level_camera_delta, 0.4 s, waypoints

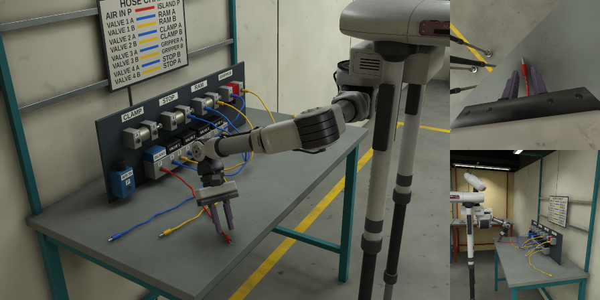R -32 730 1106, 20 87 -46, -92 0 -40, 26. Base. Camera 769, -2 41 91, 100 4 0

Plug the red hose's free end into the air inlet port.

R503523499500505500500
